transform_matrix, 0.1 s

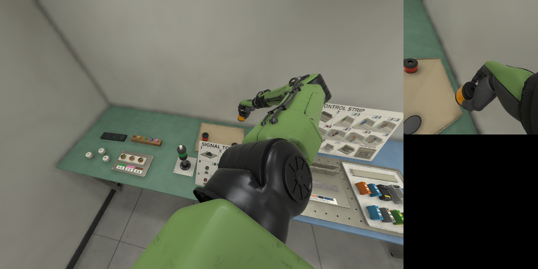R 269 -717 216, 0 1 -100, 91 -42 0, 28, tips 15 17 124, 15 74 125, 6 45 62, -10 43 56. Base. Head -52 54. Camera 95 -59 852, 36 -46 -81, -79 -61 0
matrix: 0.418 0.908 0.001 0.269 0.908 -0.418 0.006 -0.717 0.005 -0.002 -1.000 0.216; gripper: 0.028; thumb: 0.015 0.017 0.124; index: 0.015 0.074 0.125; middle: 0.006 0.045 0.062; ring: -0.010 0.043 0.056
base: 0.000 0.000 0.000
head: -0.909 0.942

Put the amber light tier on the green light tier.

matrix: 0.422 0.907 0.003 0.274 0.907 -0.422 0.002 -0.712 0.003 0.002 -1.000 0.214; gripper: 0.013; thumb: 0.016 0.033 0.121; index: 0.017 0.058 0.122; middle: 0.006 0.045 0.063; ring: -0.010 0.042 0.056
head: -0.906 0.942
